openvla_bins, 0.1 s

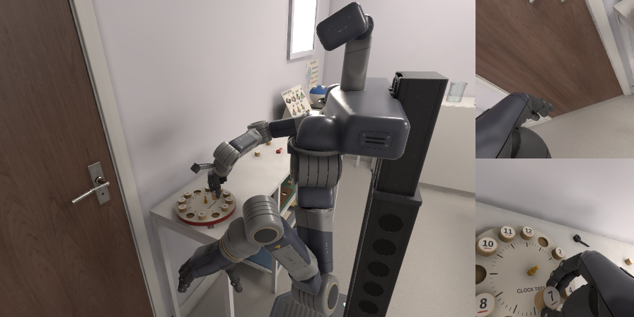R -85 135 1006, 4 90 43, -38 -38 84, 23, tips 15 28 124, 24 67 125, 7 65 125, -10 43 56, -22 41 51. L -56 284 584, 3 91 42, 97 7 -22, 96, tips 15 12 123, 21 -106 124, 4 -106 125, -13 -107 122, -28 -104 102. Base. Camera 1430, -4 -91 -42

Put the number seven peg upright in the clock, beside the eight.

127 135 120 128 139 133 23 128 128 128 128 128 128 128 128 128 128 128 128 128 128 128 128 128 128 128 128 128 255 128 128 128 128 128 128 128 128 128 128 128 128 128 128 128 128 128 128
